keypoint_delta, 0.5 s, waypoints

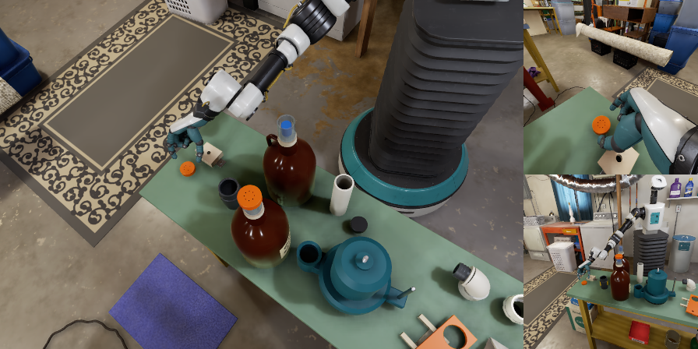R -293 772 482, -12 84 -53, -97 0 22, 37, tips 15 11 124, 15 82 126, 7 44 74, -10 40 66, -21 39 60. Base. Camera 817, -9 88 47, 99 11 0

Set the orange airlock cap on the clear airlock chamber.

R495528484493500502510500498t500507500i500493500m500500500r500500500l500500500 B500499500
